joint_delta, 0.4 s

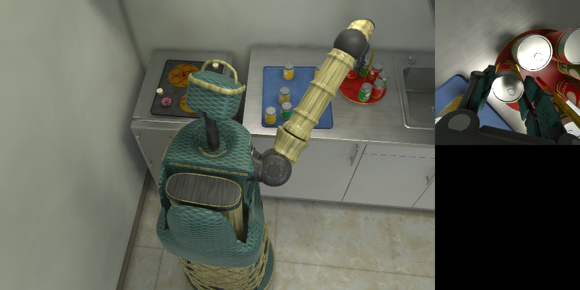R joints 133 23 -6 76 -14 -54 32, 840 -536 107, 0 0 -100, -71 -70 0, 51. Torso joints 653. Base. Camera -691 -262 1602, 52 18 -83, 21 -98 -8

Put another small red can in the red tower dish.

R496501501500501503499515 B500500500
